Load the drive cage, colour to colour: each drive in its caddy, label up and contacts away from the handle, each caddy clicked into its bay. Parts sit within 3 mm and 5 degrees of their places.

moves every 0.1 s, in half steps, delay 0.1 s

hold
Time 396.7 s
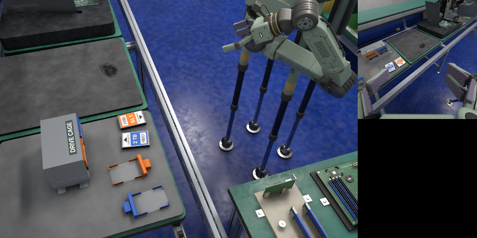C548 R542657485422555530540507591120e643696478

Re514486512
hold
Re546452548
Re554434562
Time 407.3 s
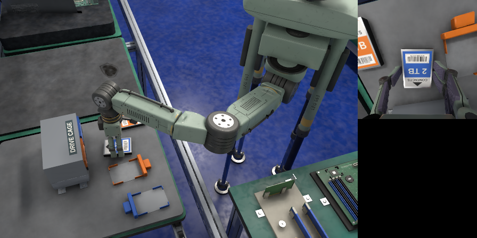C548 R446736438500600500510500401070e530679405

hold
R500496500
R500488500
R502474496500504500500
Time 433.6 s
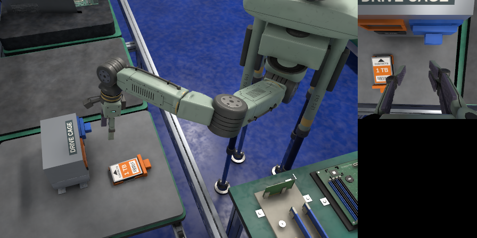C548 R446719438475596490468502595055e544666398

R584516449485498544500e639510432
R586518448484498545500e646510444
R587518449485496544500
R577522456487496540500
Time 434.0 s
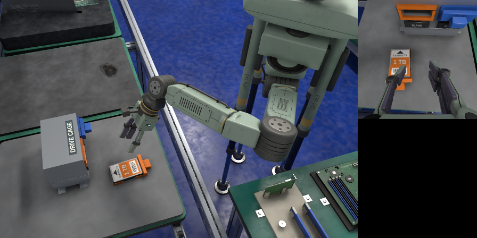C548 R463722427445581479465501594055e574669386

R562522466489498531500
R539522478493500520500
R522520489496500511500
R508514494
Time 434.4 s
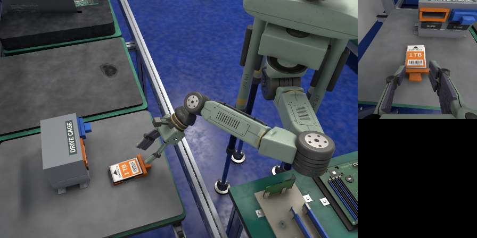C548 R475727420430566473464500593055e590677383

R502510499
R500506500
hold
hold
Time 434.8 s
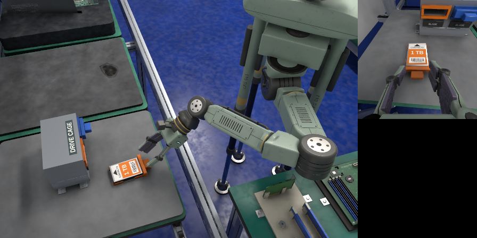C548 R475729420430566473464500593055e590678382

hold
R499504498500500500495
R500508500
R500514500
R500520500
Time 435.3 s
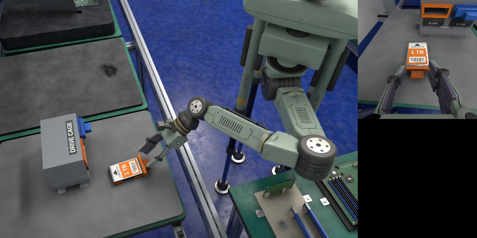C548 R475730420430566473464500593050e590679382

R500524500
R498522501
R500516503
R500510500500498500474
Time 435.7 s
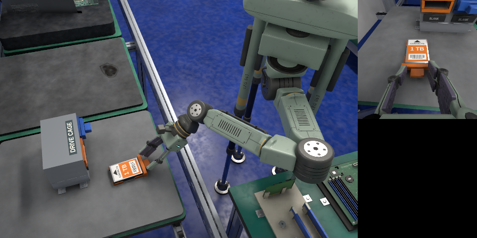C548 R475735420430566473464500593050e589682382

R500506500
R500504500500500500500
hold
hold
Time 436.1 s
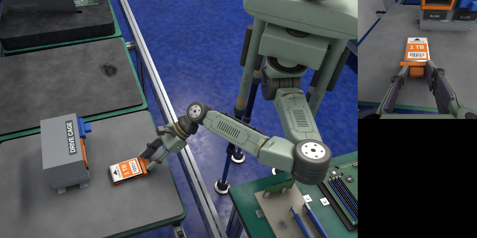C548 R475736420430566472463500593036e588682382

R500502500
hold
hold
hold
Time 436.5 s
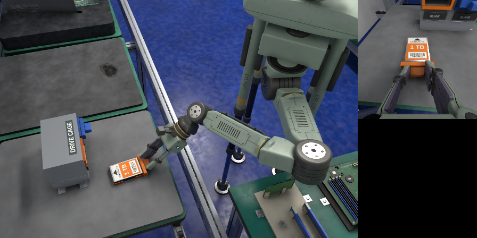C548 R475736420430566472463500593035e588682382

R500496500
R500490500
R497476502
R492462506
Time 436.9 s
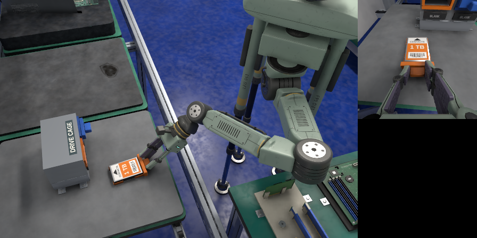C548 R475734420431567473464500593035e588681382

R482448516500504503500
R473438523500506503500
R463436531498506501500
R457438533498506501500
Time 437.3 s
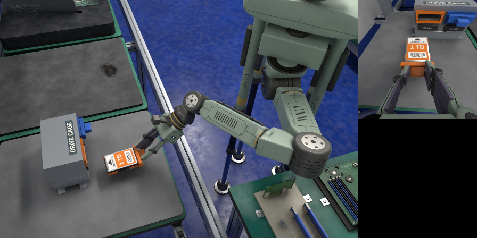C548 R470722425430567475466500594035e583673384

R457452525500506503500
R459464516500506503500
R469482506
R479492499
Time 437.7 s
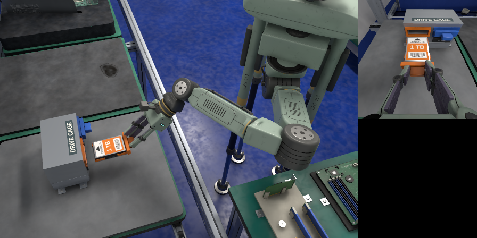C548 R461714429429567477470500595035e575670385

R486498495
R492498496
R496498498
hold
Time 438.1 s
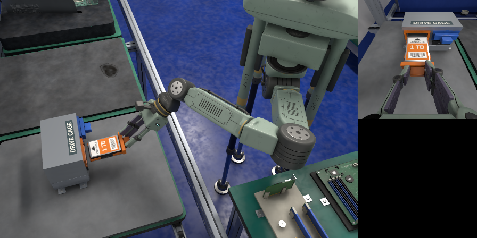C548 R459714428429566477470500595035e574670386

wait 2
R499498498500500503500
R496500498
R489500496
R485500494
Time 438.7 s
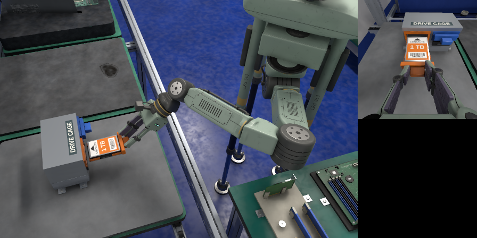C548 R459714428428566477470500595035e573670385

R482498493
R478498494
R468498491
R459500486e475498507
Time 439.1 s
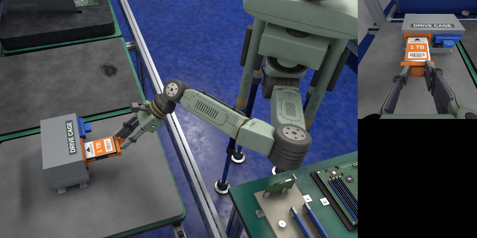C548 R454714426428566477470500595035e570671386

R451498485
R450498483
R448498484
R448500484
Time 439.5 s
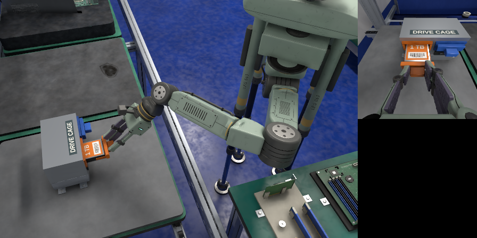C548 R444714423428566477470500595035e563671388

R451500485
R456500485
R463500488
R473500491
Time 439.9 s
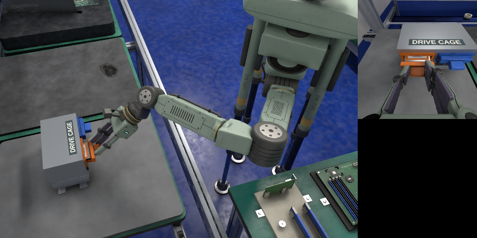C548 R434714420428566477470500595035e556673390

R478500494
R480500493
R478500491
hold
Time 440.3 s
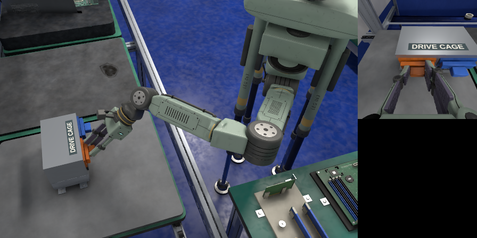C548 R432714419429567477470500595035e555673391

R488500494
R496500498
R502500499
R506500501499502506500
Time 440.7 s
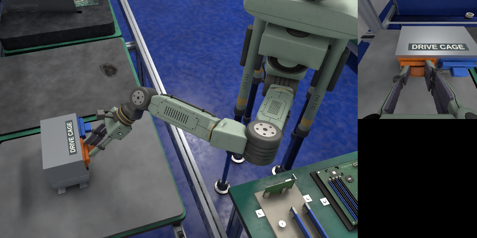C548 R432714419429567477470500595035e555673390

hold
R504500502
hold
hold
R504500502499500498517
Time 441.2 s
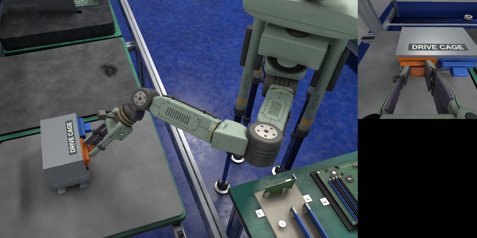C548 R432714419428565477470500595035e556674390

hold
hold
hold
hold
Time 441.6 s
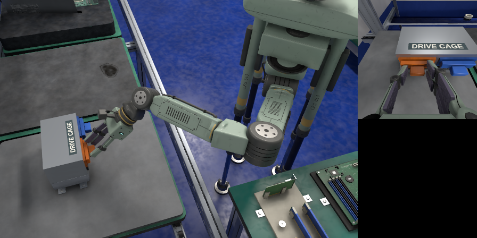C548 R432714419428566477470500595051e556673390

hold
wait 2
R507500502
R516498505500500500518
R533490510
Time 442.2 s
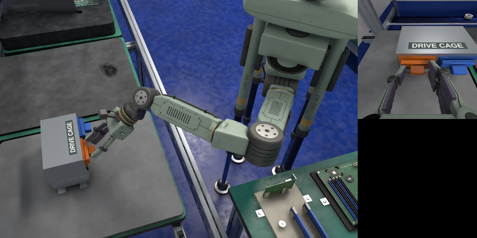C548 R433714419428566477470500595052e556673390

R546482515500500500540e534482492
R557470519500500500540e544472492
R566462520502500499540e548470494
R563460520502500499540e548470497
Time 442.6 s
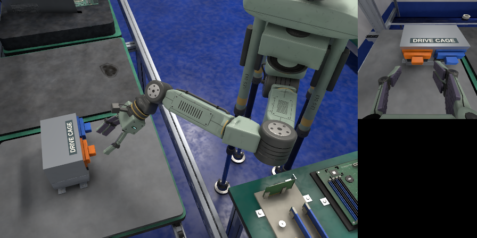C548 R443710423428565477470500595079e563670388

R556462518
R541470514
R526480508
R512492503
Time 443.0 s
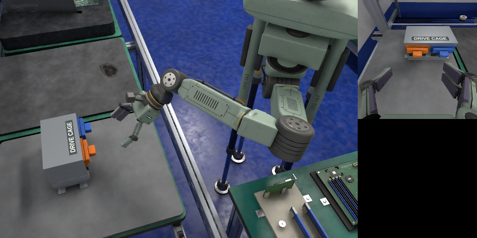C548 R455702426428566478470500595115e572664388

R503498500
hold
hold
hold
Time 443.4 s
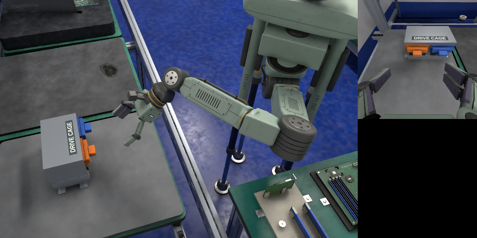C548 R455702426428566478470500595115e573664388

hold
hold
hold
hold
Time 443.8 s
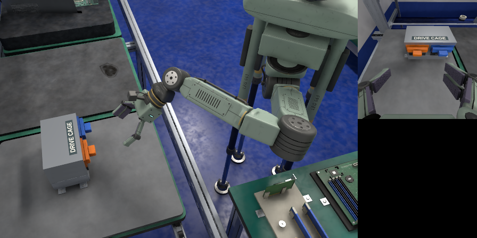C548 R455702426428566478470500595115e573664388

done
